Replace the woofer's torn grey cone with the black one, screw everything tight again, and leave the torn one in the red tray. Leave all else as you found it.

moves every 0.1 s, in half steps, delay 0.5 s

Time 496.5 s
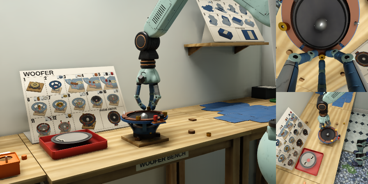C507 R508549523500600500427500568022t500480647i516510647m484509646e556430476

R500500500502398499500
R500500500499398498500
R500500500499398498500
R500500500500398500500
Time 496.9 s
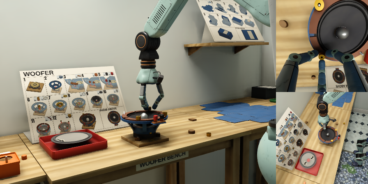C507 R508549523500600500400500495022t500480647i516510647m484509646e556430476

R500498500500396500500
R500498500500396500500
R500500500500396500500
R500500500500398500500
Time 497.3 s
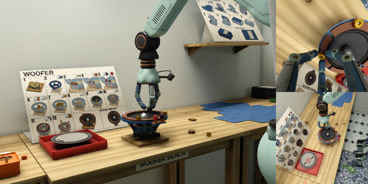C507 R508549523500600500433500426022t500480647i516510647m484509646e556430476

R500500500500404500500
R500500500500440500500
hold
hold
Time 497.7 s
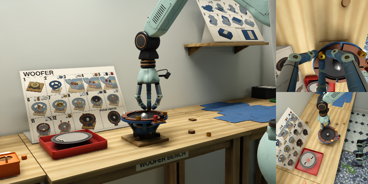C507 R508549523500600500505500400022t500480647i516510647m484509646e556430476

hold
R501500502t500505500i496497500m504498500
hold
R501500502t500505500i496497500m504498500
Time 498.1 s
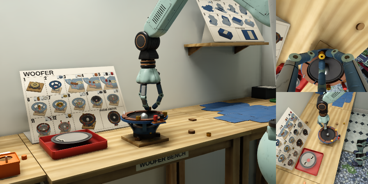C507 R508549523500600500558500418022t500480647i516510647m484509646e556430476

Rt500505500i495497500m504498500
Rt500501500i495497500m501500500
Rt500502498i497498498m503498498
Rt500505497i493496496m507496496
R498500501500506500500t500507496i492496494m509495495
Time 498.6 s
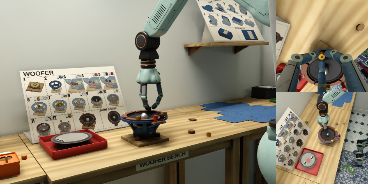C507 R508549523500600500557500418015t500484647i514508647m486508647e556430476

R498500501500542500500t500507497m508495496
R500500500501582502500i493496496
R500500500501600502500i492495496m508494496
R500498500500604500500t500507497i491495495m509493495
R500498500500602500500i490494494m510493494
R500500500500604500500t500508496i489494494m510492494
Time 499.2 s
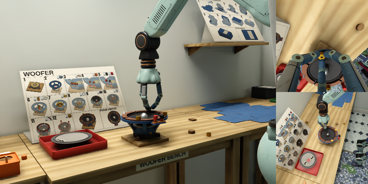C507 R508549523500600500556500417012t500486646i511507647m487508646e556430476

R501500502500604500500
R501498502500602500500
R501498502500602500500
R501500502500602500500
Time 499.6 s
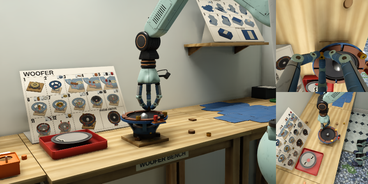C507 R508549523500600500490500401012t500486646i512507646m488508646e556430476

R501500502500602500500
R501498502501604502500
R501498502501602502500
R501500502498604501500
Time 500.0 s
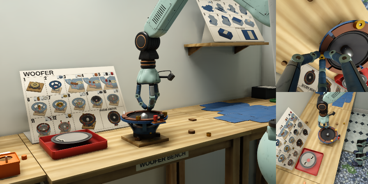C507 R508549523500600500422500437011t500487646i511507646m488508646e556430476

R501500502498604501500
R503498501500602500500
R503498501500604500500
R503500501500604500500m508491495
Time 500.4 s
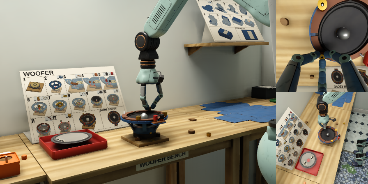C507 R508549523500600500401500510011t500487646i512507646m488508646e556430476

R503500501500604500500
R502500499500602500500
R502500499500602500500
R502500499501604502500
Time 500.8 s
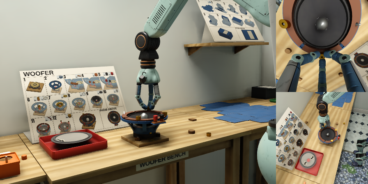C507 R508549523500600500437500578011t500486646i512507646m489508646e556430476

R502500499501602502500
R500500500500602500500
R500500500500602500500
R500500500500604500500
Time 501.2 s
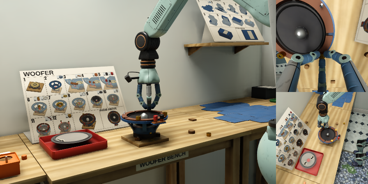C507 R508549523500600500511500599011t500486646i512506646m488507646e556430476

R500498500500602500500
R500500500500604500500
R500500500501604502500
R500500500501596502500
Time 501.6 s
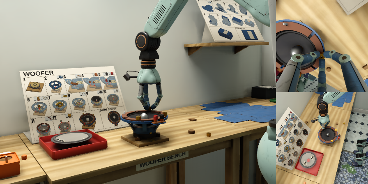C507 R508549523500600500578500563011t500486646i511506646m488507646e556430476

R500498500500560500500
R500498500500520500500
R500500500500504500500
Ri491493494m509492494
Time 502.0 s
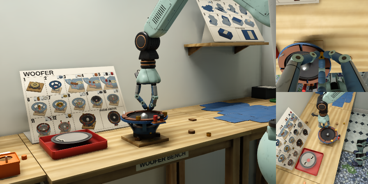C507 R508549523500600500599500489011t500486646i511506646m488507646e556430476

Rt500506498i493495496m507494496
Rt500502499i497498499m502498499
Rt500499500i501501500m499501500
Rt500497500i503502500m497502500
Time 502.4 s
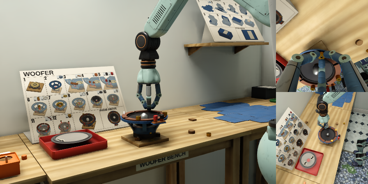C507 R508549523500600500584500446011t500486646i511506646m488507646e556430476

Rt500496500i503502500m497502500
hold
Rt500499500i503502500m498501500
hold
R500500500500492500500m499501500
R500500500500456500500t500499500
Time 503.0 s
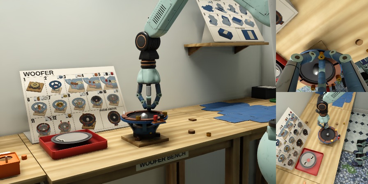C507 R508549523500600500584500445016t500483647i513507646m486508647e556430476

R500500500500418500500t500499500
R500500500500400500500
R500500500500396500500
R500500500500396500500
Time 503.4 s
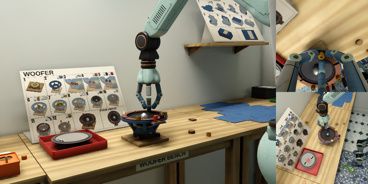C507 R508549523500600500584500446021t500481647i516509646m484509647e556430476

R500500500500398500500
R500500500500396500500
R500500500502396499500
R500500500502398499500
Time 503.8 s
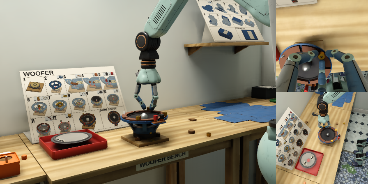C507 R508549523500600500600500505023t500481647i517509646m483510647e556430476

R500500500499398498500
R500500500499396498500
R500500500500398500500
R500500500500396500500
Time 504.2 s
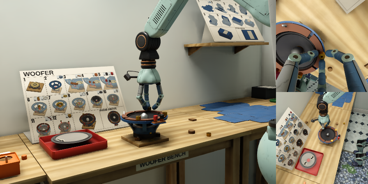C507 R508549523500600500567500574023t500480647i517509646m483510647e556430476

R500500500500398500500
R500500500499398498500
R500500500499396498500
R500500500500396500500
